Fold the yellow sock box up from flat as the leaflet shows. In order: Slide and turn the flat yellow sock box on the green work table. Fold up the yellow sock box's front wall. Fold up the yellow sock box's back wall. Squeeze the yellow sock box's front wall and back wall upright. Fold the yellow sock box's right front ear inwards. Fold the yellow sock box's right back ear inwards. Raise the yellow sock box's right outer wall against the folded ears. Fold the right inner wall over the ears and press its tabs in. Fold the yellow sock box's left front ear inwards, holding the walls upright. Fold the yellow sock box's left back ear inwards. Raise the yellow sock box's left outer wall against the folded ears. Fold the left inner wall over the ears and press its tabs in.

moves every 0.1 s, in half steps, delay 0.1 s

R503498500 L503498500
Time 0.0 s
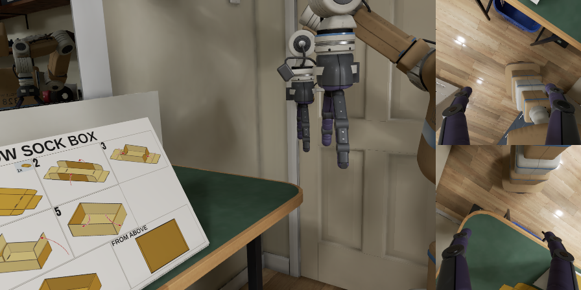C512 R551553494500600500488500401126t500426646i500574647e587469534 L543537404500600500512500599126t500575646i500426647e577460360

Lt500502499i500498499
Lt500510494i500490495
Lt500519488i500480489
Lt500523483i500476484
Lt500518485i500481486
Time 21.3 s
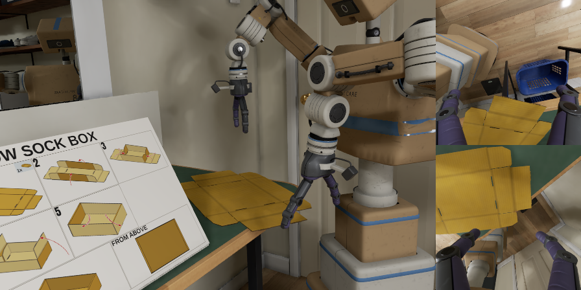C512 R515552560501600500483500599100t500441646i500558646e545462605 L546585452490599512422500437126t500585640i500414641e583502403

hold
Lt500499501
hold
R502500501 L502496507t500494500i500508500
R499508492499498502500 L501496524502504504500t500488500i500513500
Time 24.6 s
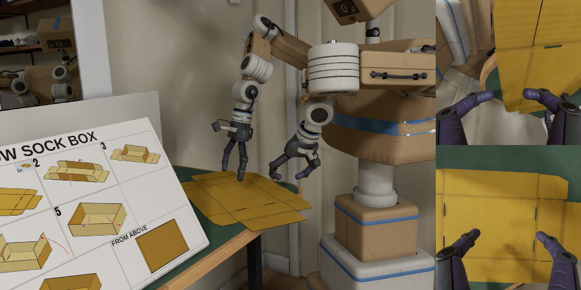C512 R506581528477597491466500594100t500441646i500558646e536481578 L543585514472587540407486466046t500531630i500469631e553507436

hold
hold
L503496500
L504498498
hold
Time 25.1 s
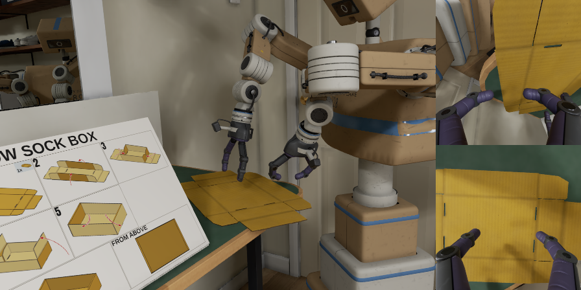C512 R506581528477597491466501594100t500441646i500558646e536481578 L544585514472587540407486466046t500531630i500469631e553507436

hold
R502502501 L500500503500502500500
R501524506e486528498 L496514507500514500500
R499546510500502500500e475550502 L493528512500526500500
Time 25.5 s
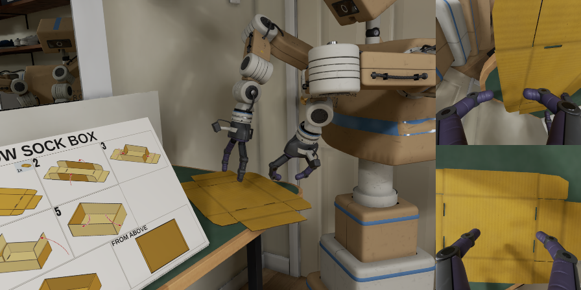C512 R506583528477597491466500594100t500441646i500558646e535482578 L543586514474587541406486469046t500531630i500469631e554509435

R499548507e477550499 L494526511500530500500
R500536503e485538496 L498514509500526500500
R503526503 L502508507502524501500
R505520504 L504508508502524501500
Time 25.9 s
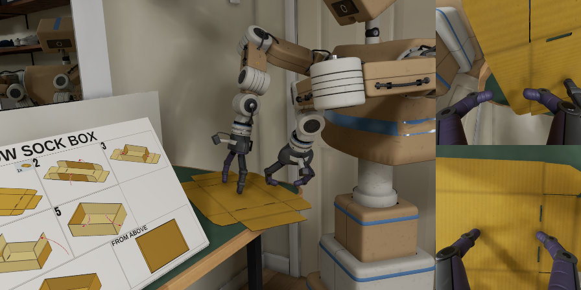C512 R505591529477597492467500594100t500441646i500558646e532490578 L542590516482587546402486488046t500531630i500469631e555515432

R505518504 L502506507500520500500
L499506507500516500500
L499502504500510500500
Ri500499502
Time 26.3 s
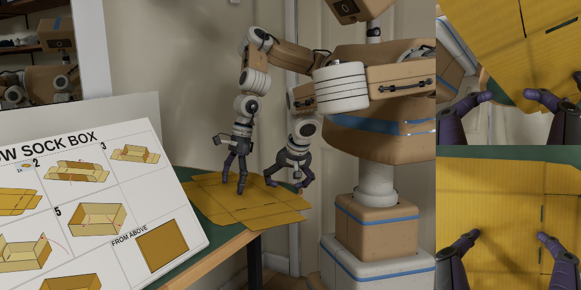C512 R505591529476597492467500594101t500441646i500559645e532490578 L543592517488587548401486500046t500531630i500469631e555516432

hold
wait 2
L500498503
Ri500498502
L495506503
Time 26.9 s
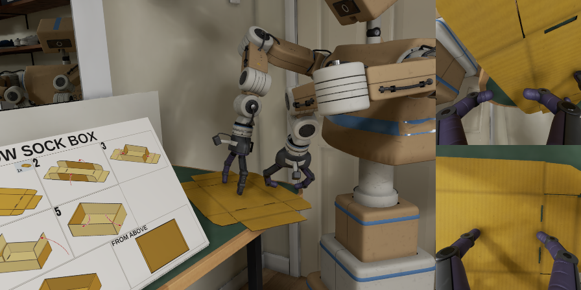C512 R505591528476597492467500594101t500442646i500559646e532490577 L543592517488587548401486500046t500531630i500469631e555516432

R503516505 L490514502
L483514499
L480506496
L483500496
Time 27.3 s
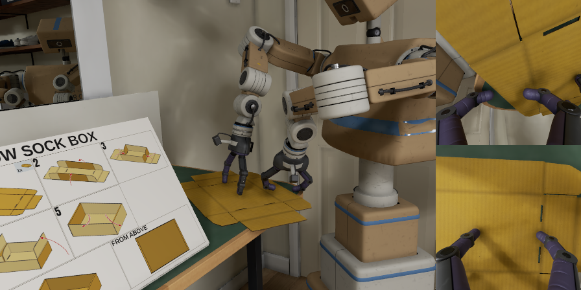C512 R505591529476597492467499594100t500441646i500558647e532490577 L541594517488587548401486500046t500531630i500469630e555518432

L491498498
L496494499
L500488500i500504501
L512490505i500505501
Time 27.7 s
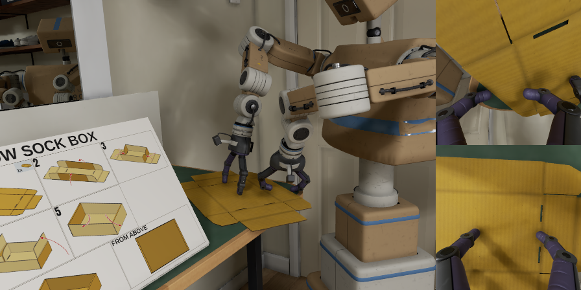C512 R505591529476597492467499594100t500441646i500558647e532490577 L539593516488587548401487500050t500531630i500465631e555517432

L522496508i500506500e498494506
L519506508i500504499
L506512505i500500499
L490508499
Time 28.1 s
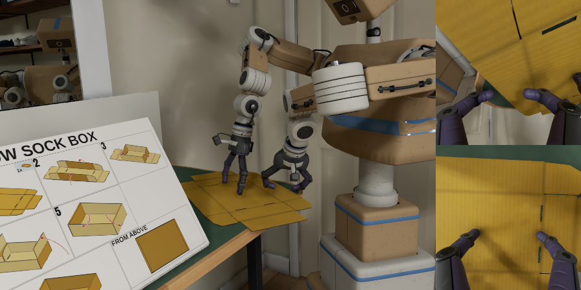C512 R505591529476597492467499594100t500441646i500558647e532490577 L541593517488587548401486500044t500531630i500470631e555517432

L480502493
L481500495i500498502
L491498498
L496492499
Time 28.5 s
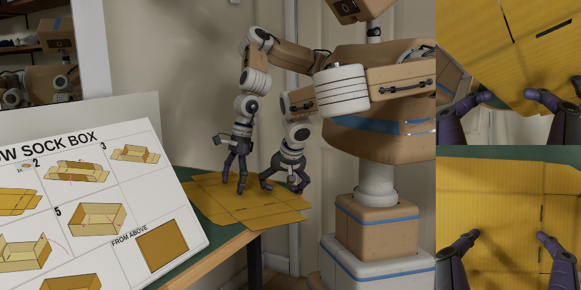C512 R505591529476597492467499594100t500441646i500558647e532490577 L539594517488587548401487500048t500532630i500467630e555517432

L497482497i500502501
Rt500501501 L494468498499496502500i500504500
L489458494499490502500i500505499
L482456490500480500500i500506498
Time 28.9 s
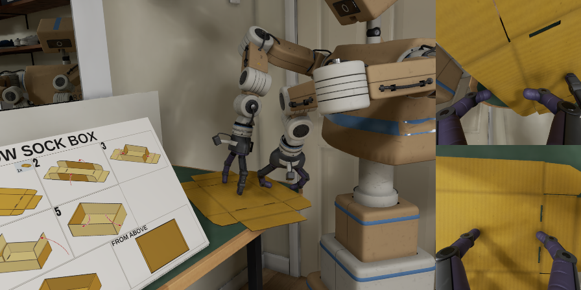C512 R505591529476597492467499594100t500441646i500558647e532490577 L538590516487587547401486498050t500531630i500465633e555513431

L474454484500470500500i500507497
L465460479500464500500i500509497
L457466477500464500500i500510496
L454476474499464502500
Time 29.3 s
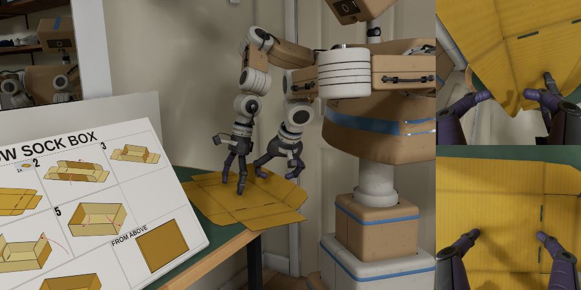C512 R505591529476597492467500594100t500441646i500558647e532490577 L533582512478587544403487478050t500531630i500465632e556508430

L454488474499468502500i500509497
Rt500501500 L461504481499478502500
L469512487
L478516492i500503500e500504500
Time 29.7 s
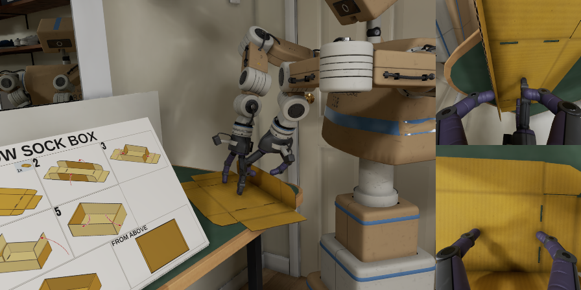C512 R505591529476597492467500594100t500441646i500558647e532490577 L524580508470587539409486460043t500532630i500472628e556508430

L481512495i500502501e500502500
L487506497i500501502e498506499
Li500500502
Ri500498500 L499500502500500500500i500500501
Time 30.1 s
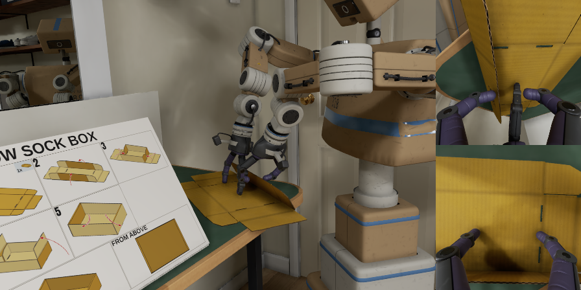C512 R505591529476597492467499594100t500441646i500558647e532490577 L521583506470587538409486460043t500532630i500472629e556508430

Li500500501
Li500499501
L496494502500498500500i500498501
Ri500498502 L467478499504492495500
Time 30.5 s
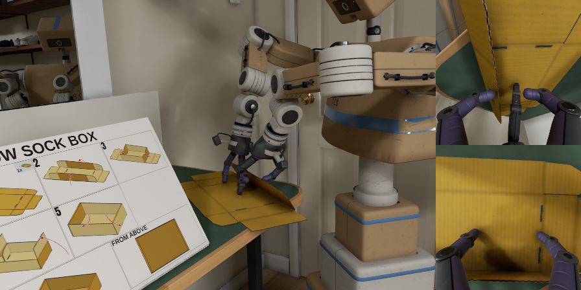C512 R505591529477597492467500594101t500441646i500558646e532490577 L520583506470587538409486460044t500532630i500471631e556508429

L434464492506484489500i500499500
L406476482509480486500
Ri500498502 L397500474510480485500
L395516470509480486500
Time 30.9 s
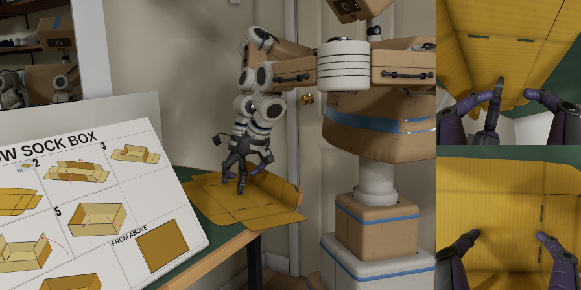C512 R505591529476597492467500594101t500441646i500558646e532490577 L508579504472588539413494451046t500532630i500469631e555507432

L399524471507478488500
L414548478509478486500
Rt500502501 L435570485509480489500
L467562493505486494500
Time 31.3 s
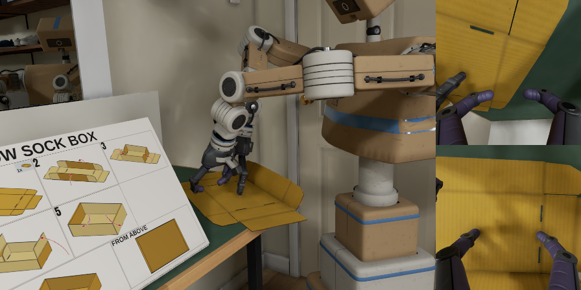C512 R505591529476597492467500594100t500441646i500558646e532490577 L488585498476588541421507439046t500532630i500469631e551511442

L494538501
L515518507
L522508508
L519502508
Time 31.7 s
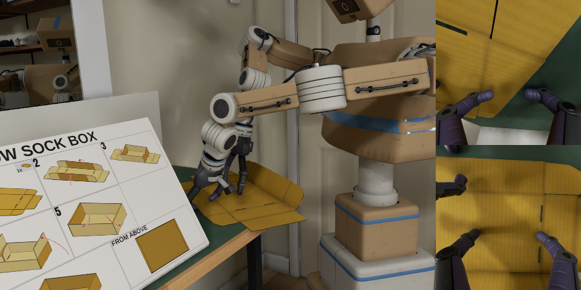C512 R505591529476597492467500594100t500441646i500558647e532489577 L485594498476587542425511434046t500532630i500469631e550518444

L512500505
L507494504
L504488501
L491490498t500497499
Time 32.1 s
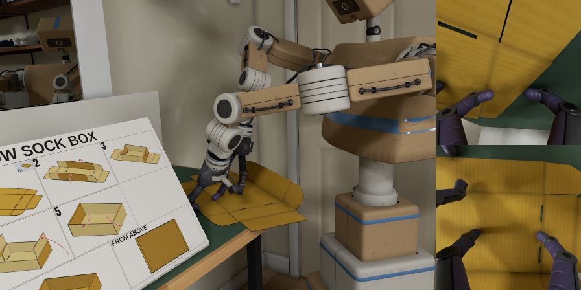C512 R505591529477597492467500594100t500441646i500558647e532489577 L486594498476587542425510435048t500534631i500469631e550517444

L481496495t500496499
L484506497t500498499
L499512502t500500499
Rt500502500 L513508506t500501500
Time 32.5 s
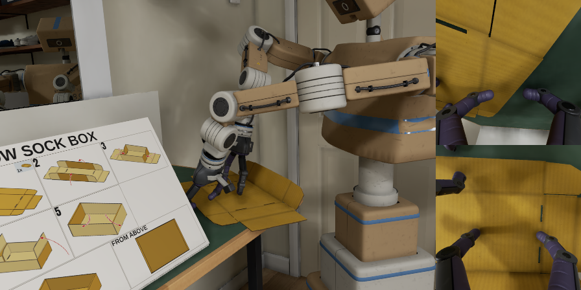C512 R505591529476597492467500594100t500441646i500558647e532489577 L483593497476587542425511435045t500531630i500469631e549517447

L524502509
L522500508
L512498505
L506492502
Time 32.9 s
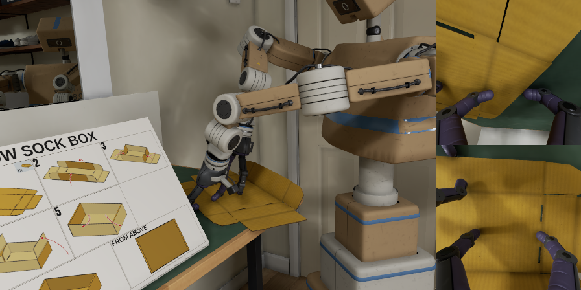C512 R505591528476597492467499594100t500441646i500558647e532490577 L486594498475587542425510434047t500533630i500469631e550518444

Ri500497501 L506480502t500498500
L510466503500504500500
L516458503500512500500
Ri500497502 L526456503500522500500t500496499
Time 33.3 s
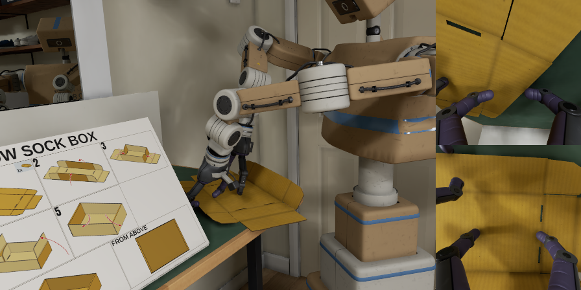C512 R505591529476597492467500594100t500441646i500558646e532489577 L487590498476587542424510436048t500534631i500469631e551515442

L535456505500530500500
L545462506498536499500t500495498e502466494
Rt500502501 L552468509498538499500t500494498e507466495
L554478511498538499500t500494498
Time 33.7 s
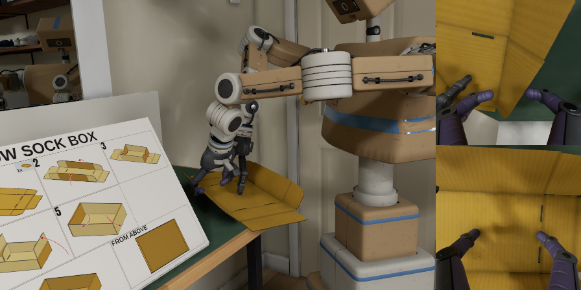C512 R505591528476597492467499594100t500441646i500558647e532489577 L494582499486588546412510454048t500534631i500469631e552508440

L554490511500536497500t500495498
L545504512501522498500t500496498
L534514510
L528516510
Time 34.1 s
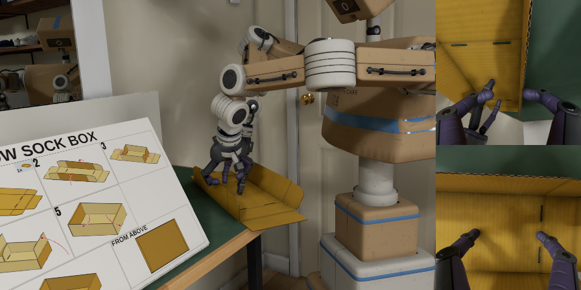C512 R505591529476597492467499594100t500441646i500558647e532489577 L503581501495587548405510472044t500530629i500469631e553507437

L524512509t500499501
L515506507
Ri500497501 Lt500500501
Lt500501501
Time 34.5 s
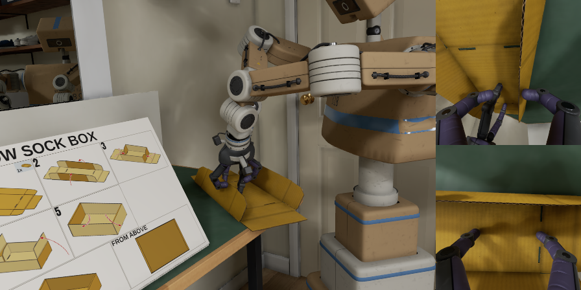C512 R505591529476597492467499594100t500441646i500558647e532489577 L507583502495587548405510472044t500529629i500469631e553508436

Lt500501501
hold
Lt500502501
Lt500509504i500492504
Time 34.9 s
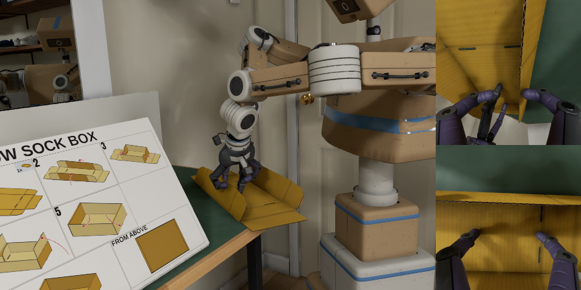C512 R505591529476597492467500594100t500441646i500558646e532489577 L507583502495587548405510472045t500530630i500469631e553508436

Lt500528509i500470511
Lt500550504i500445505
Lt500553494i500444495
Lt500540488i500458487
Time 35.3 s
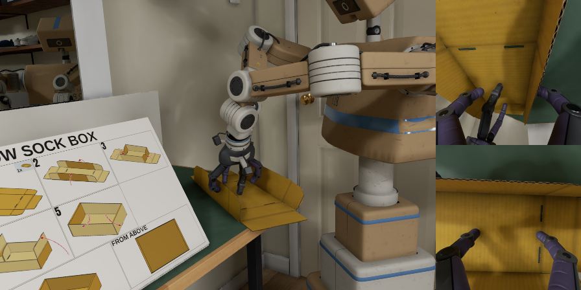C512 R505591529476597492467500594100t500441646i500558646e532489577 L507583502495587548405511472126t500571639i500428642e553509436

Lt500520490i500479489
Lt500508495
Lt500503498
Rt500501501i500499502 L500498503500502500500
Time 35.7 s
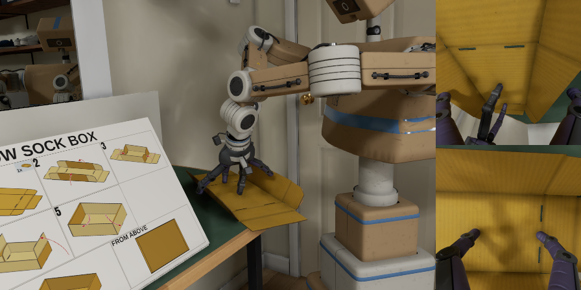C512 R505591529476597492467500594100t500441646i500558646e532489577 L507583502495587548405511472126t500601627i500398629e553509436

Rt500500501 L497488503512504502500
L493478505524504502500
Ri500500501 L489494519521504499500
Rt500499500 L491514539511504496500
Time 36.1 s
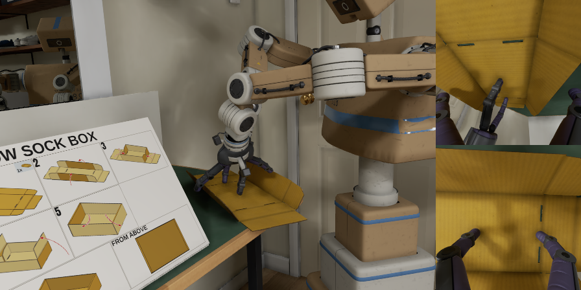C512 R505590528476597492467500594100t500442647i500558647e532489577 L505581503497581558404513476126t500601626i500398629e554511434

L513514544504504495500
Ri500500501 L538500532
Rt500499500i500501501 L550486521499500502500
R503518503i500502501 L550484518497498503500
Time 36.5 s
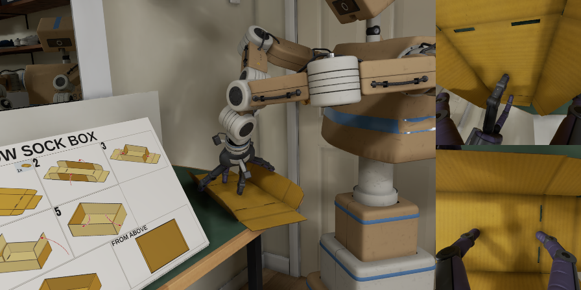C512 R505591529476597492467499594100t500441646i500558647e532489577 L510582510499580560404515478126t500602626i500398629e553513436

Rt500498499 L547490521499496504500
Ri500502500 L545498524499494507500
L526516522496488515500
Rt500497500i500503500 L509528520492484522500
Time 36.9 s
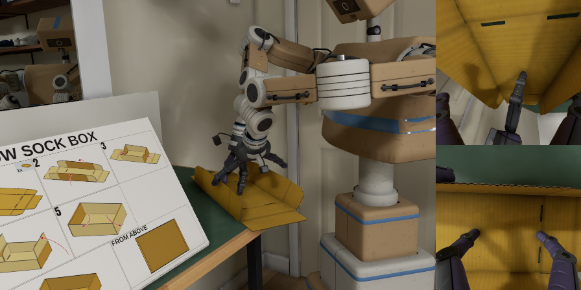C512 R505591529476597492467499594101t500441646i500558646e532490577 L519582514490581557404508472126t500602626i500398629e556515430

L497528513493488518500
L491518505
R502508504t500496500i500504501 L483506496
R503496505 L475500492
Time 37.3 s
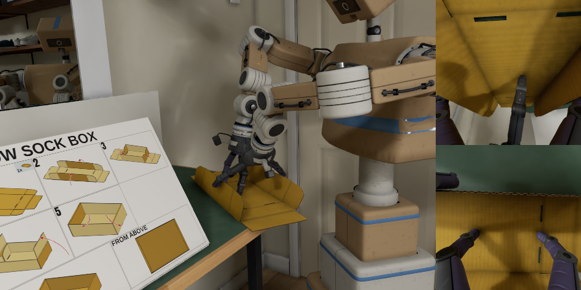C512 R505591529476597492467499594101t500441646i500558646e532490577 L517586515480582554406499467126t500602626i500398629e556517430

R502466504498500499500 L469492490t500499500
R502438504t500501500i500503500 L472490490
R503446503t500502500i500499499 L484492494
R504472501i500498499
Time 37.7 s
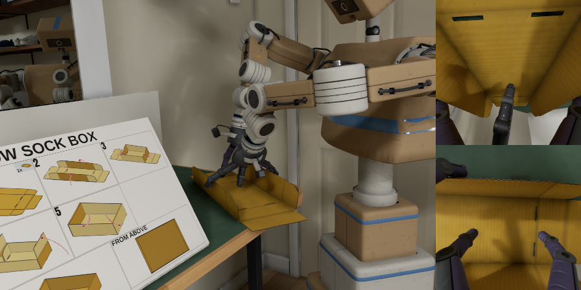C512 R505582529477597492467500594107t500439646i500562647e533484580 L511585513482582554406500467126t500600627i500397628e555516431

Li500502501
Ri500499500 L500498500t500501499
Lt500502499
Li500499499
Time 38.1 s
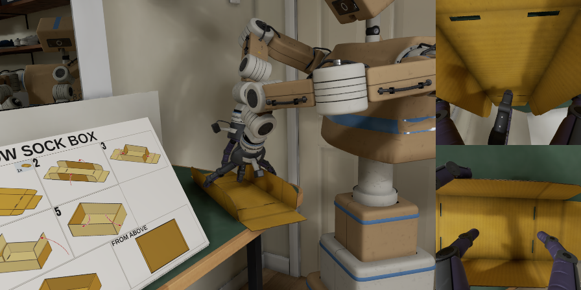C512 R506582529477597492467500594104t500439646i500560647e533483580 L511584513482582554406500467126t500600627i500400630e555516431

Rt500503500i500496500 Lt500502499
R501480508495508493500t500512500i500488500 Li500497498
R500458518487518487500i500488500
R504452527483524483500t500509500i500488499
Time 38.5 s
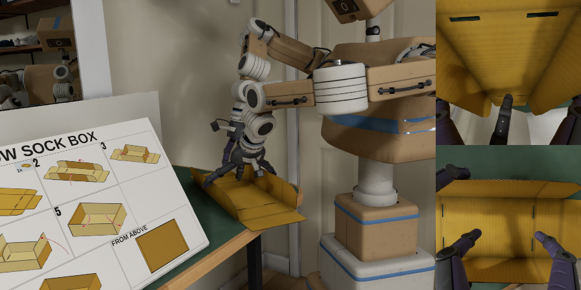C512 R505578530481598489472505596085t500449646i500550647e533482584 L511584513481582554406500467126t500602626i500397628e555516431

R511458530484526482500t500505500i500495500
R520470532484524482500t500504500i500495497
R526478535484524482500t500505498i500497498
R529482537483524480500t500501500i500488497
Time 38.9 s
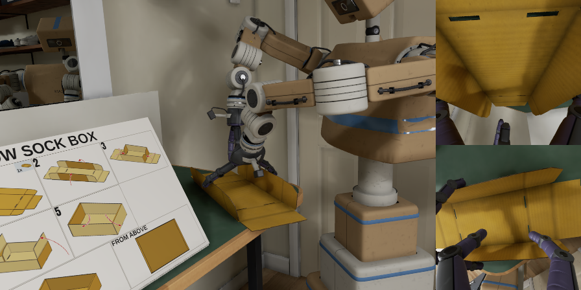C512 R508572535489598481489518598072t500454646i500543645e531480595 L511584513481582554406500467126t500602626i500396627e555516431

R530486538484526479500t500498501i500499500 Li500501501
R529488540485524480500t500501499
R530490538484524482500t500503498 Lt500499500i500502501
R528494539483526480500i500502500 Li500502502
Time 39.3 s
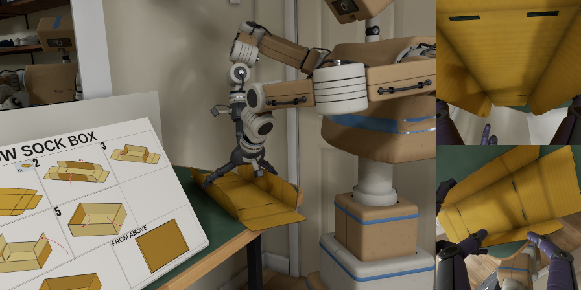C512 R514569543498596471510529595068t500456645i500540644e531481611 L511584513481582554406500467126t500602626i500396627e555516431

R521504538483526480500
R510516535484524482500
R503528531484524482500 Li500502501
R497538531485524480500
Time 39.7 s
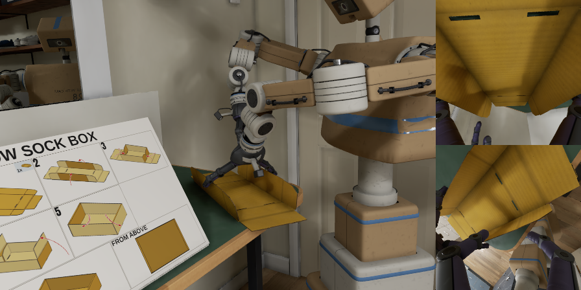C512 R517572551505590457534539586067t500458644i500542644e532490630 L511584513481582554406500467126t500601627i500397628e555516431

R491542529484524482500 Lt500501499
R474534515488526483500e499538520
R453518497497526485500e487518484
R441506480502524486500e479506459 Lt500502499
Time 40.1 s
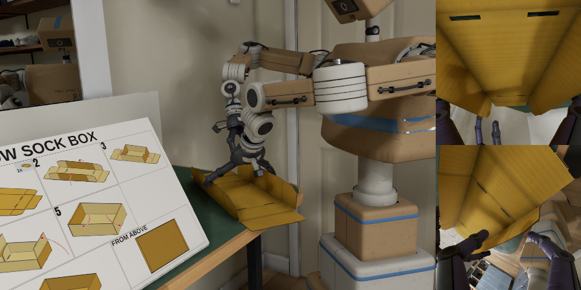C512 R513579555508586450551540576067t500458644i500542644e533497636 L511584513481582554406500467126t500601627i500400630e555516431

R444502467502522488500 Li500498499
R458500457502520491500 Li500498498
R473498449502518491500 Li500498498
R489500447502516491500 Li500499499
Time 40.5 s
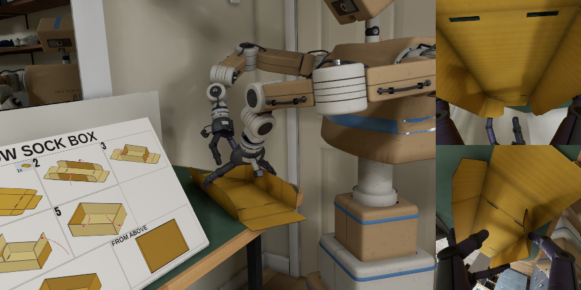C512 R502580546508586450567532567068t500458644i500543644e528499624 L510585513481582554406500467126t500602626i500399630e555516431

R501498452501514493500
R481486482500510497500 Li500497498
R445472522499506502500
R416474545499506502500 Lt500499500
